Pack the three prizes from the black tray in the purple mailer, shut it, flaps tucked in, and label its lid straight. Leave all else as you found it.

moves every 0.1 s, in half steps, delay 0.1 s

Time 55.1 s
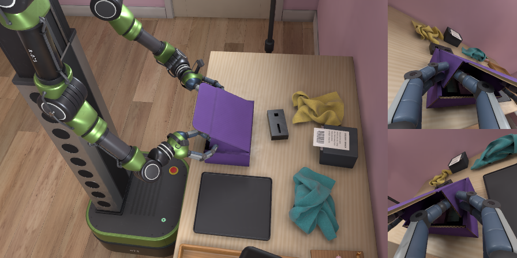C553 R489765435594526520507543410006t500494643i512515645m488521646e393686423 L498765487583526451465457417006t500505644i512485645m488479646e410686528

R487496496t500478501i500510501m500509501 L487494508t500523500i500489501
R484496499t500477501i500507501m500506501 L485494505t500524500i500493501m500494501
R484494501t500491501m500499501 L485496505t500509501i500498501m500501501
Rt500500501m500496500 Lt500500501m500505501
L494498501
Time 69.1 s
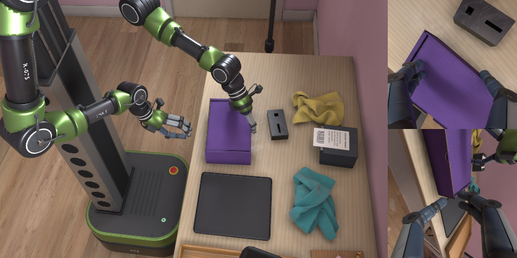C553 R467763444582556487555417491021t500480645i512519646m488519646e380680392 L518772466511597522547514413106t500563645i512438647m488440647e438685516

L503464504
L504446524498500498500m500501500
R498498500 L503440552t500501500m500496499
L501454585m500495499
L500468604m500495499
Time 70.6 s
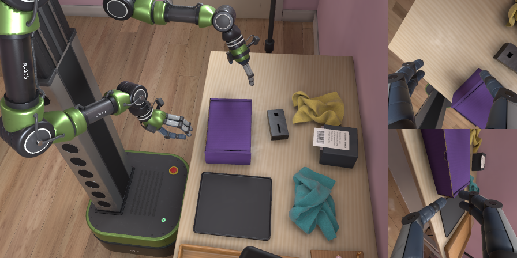C553 R467763444582556486555417491023t500479645i512520647m488520647e380679391 L520758509512597520547512413107t500563645i512438647m488438647e421687528

hold
hold
hold
hold
hold
R498498498
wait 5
Re498506498 Le498506500
R498498500e497512494 L498498500e498514500
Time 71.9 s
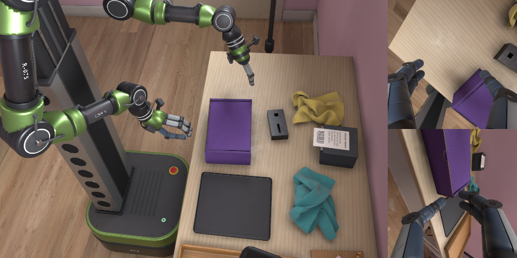C553 R467762443582556486555417491023t500479645i512520647m488520647e379679391 L520758509512597521547513413107t500563645i512438647m488438647e421687528

Re495518493 Le496522501
Re492522491 Le496528501
Re492528491 Le496534501
Re492532489 Le496538501
R498498500e492536489 Le498544500
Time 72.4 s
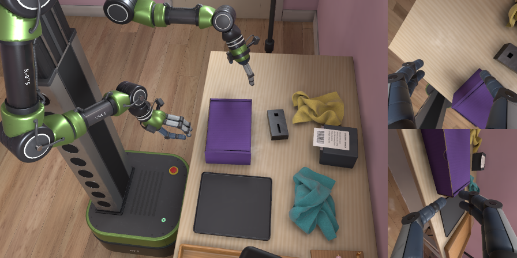C553 R467762443582556486555417491023t500479645i512520647m488520647e378683390 L520758509512597521547513413107t500563645i512438647m488438647e421692529

Re492540489 Le498546500
Re492542489 Le500548500
Re492542489 Le500550500
Re492544491 Le502550500
Re492544491 Le504550499
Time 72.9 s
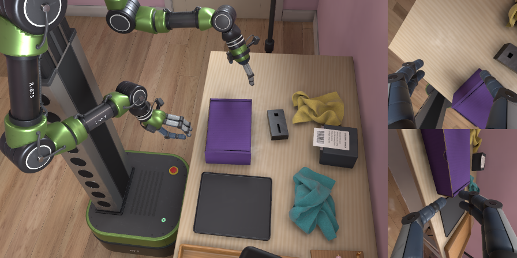C553 R467762443582556486555417491023t500479645i512520647m488520647e376692387 L520758509512597521547513413107t500563645i512438647m488438647e420702529

Re495544493 Le506550499
Re495544493 Le506550499
Re497544494 Le508548499
R498500500e497540494 Le508542499
Re497534496 Le508536499
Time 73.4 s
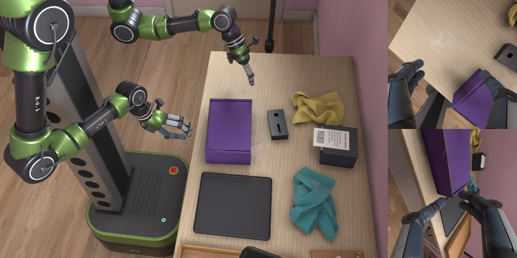C553 R467762443582556486555417491023t500479645i512520647m488520647e374702386 L520758509512597521547513413107t500563645i512438647m488438647e421713529

Re500526498 Le506528499
L498500500
R500502502e500514500 L498502500e502514500
hold
hold
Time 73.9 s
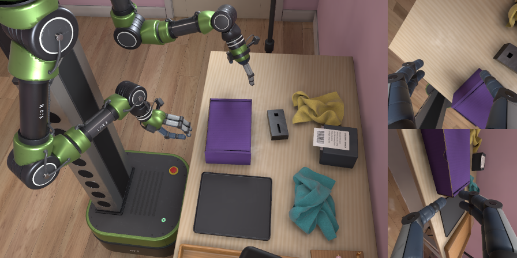C553 R467762443582556486555417491023t500479645i512520647m488520647e374707385 L520758509512597521547513413107t500563645i512438647m488438647e422719528

R498498500
hold
hold
hold
R527498501
R557498502500502498500
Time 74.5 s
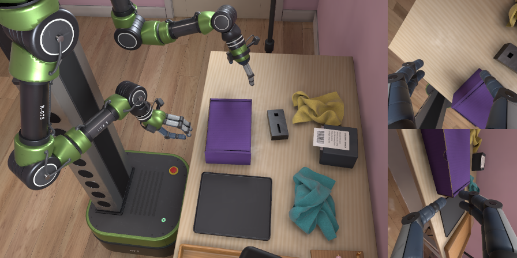C553 R467762443582556486555417491023t500479645i512520647m488520647e374708385 L520758509512597521547513413107t500563645i512438647m488438647e422720528

R592494504499502496500
R613492504499502496500
R623492505499502496500
R627492504499502496500
R627492504499502494500
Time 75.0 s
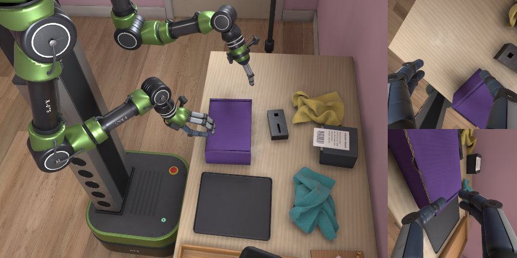C553 R489761444583554485553416490023t500479645i512520647m488520647e379715402 L520758509512597521547513413107t500563645i512438647m488438647e422720528

R627492504499504494500
R625492504
R625490504499502496500
R624490502499502496500
R624490502499502494500
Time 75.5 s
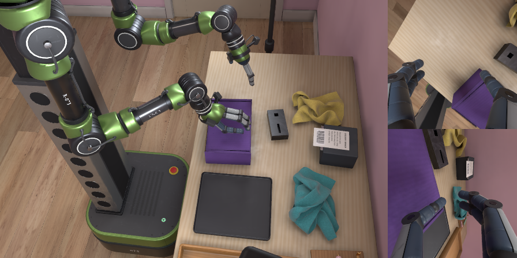C553 R518760445584551483550414490023t500479645i512520647m488520647e399720417 L520758509512597521547513413107t500563645i512438647m488438647e422720528

R625490504
R625492504499504496500
R625494504499504496500
R622500503
R615520498499502496500
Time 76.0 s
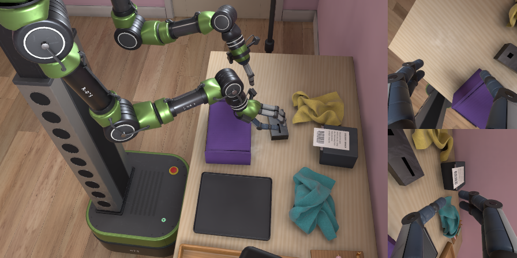C553 R547759445585548481547412489023t500479645i512520647m488520647e423718426 L520758509512597521547513413107t500563645i512438647m488438647e422720528

R603540494
R576554493
R549550491
R521534494
R506516497
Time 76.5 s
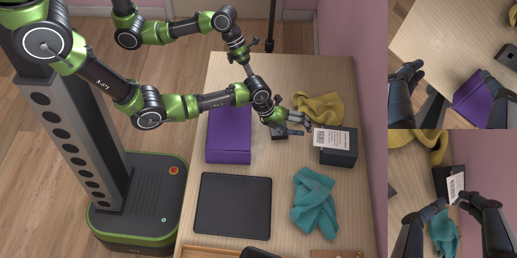C553 R567768444586547480546412489023t500479645i512520647m488520647e444710431 L520758509512597521547513413107t500563645i512438647m488438647e422720528

hold
hold
hold
R515508495t500504500i500496500m500496500 Lt500495500i500503500m500503500
R531516492i500495500m500495500 Lt500487500i500511500m500511500
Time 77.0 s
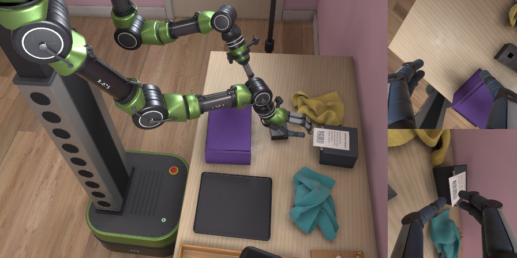C553 R567769444586547480546412489023t500479645i512520647m488520647e445710431 L520758509512597521547513413107t500563645i512438647m488438647e422720528

R541520489t500504500i500495500 Li500511500m500511500
R537518491t500504500i500495500m500495500 Lt500488500i500511500m500511500
R525512493t500504500i500495500m500495500 Lt500488500i500511500m500511500
R513506496t500504500i500495500m500495500 Lt500488500i500511500m500511500
R504502497t500504500i500495500m500495500 Lt500488500i500511500m500511500
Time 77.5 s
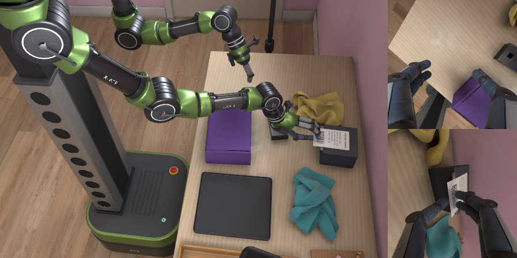C553 R575773442586547480546412489010t500486645i512513647m488513647e454704432 L520758509512597521547513413074t500545645i512454647m488454647e422720528

Rt500504500i500495500m500495500 Lt500488500i500512500m500512500
Rt500504500i500495500m500495500 Lt500488500i500512500m500512500
Rt500505500i500495500m500495500 Lt500488500i500512500m500512500
Rt500501499i500499499m500499499 Lt500488500i500512500m500512500
Rt500506497i500495497m500495497 Lt500489500i500513500m500513500
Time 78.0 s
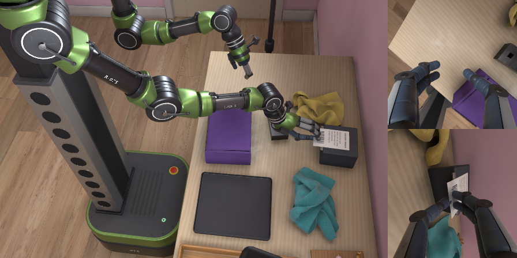C553 R575773442586547480546412489000t500490646i512507647m488507647e456703432 L520758509512597521547513413040t500528645i512470647m488470647e422720528

Rt500512494i500491495m500491495 Lt500495500i500511500m500511500
R498500498t500515492i500488494m500488494 Lt500496500i500506500m500506500
Rm500489495 Li500502499m500502499
R498486498t500513494i500488495 Lt500493498i500504498m500504498
R500464498500500498500t500512494m500489495 Lt500499500i500501500m500501500
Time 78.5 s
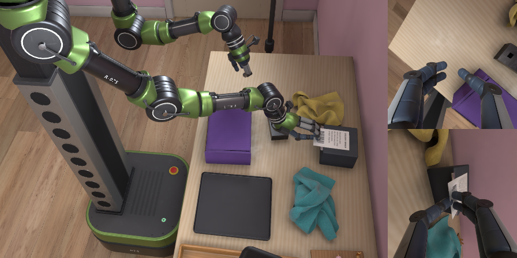C553 R576773442586547480545412489000t500492644i512507646m488507646e456703432 L520758509512597521547513413020t500519645i512482647m488482647e422720528

R504442497 Lt500496498i500504499m500504499
R504430497500500498500m500489495 Lt500494498i500506499m500506499
R504422497500500498500 Lt500502501i500500501m500500501
R504422499499500496500 Li500498501m500498501
R490426502499500496500
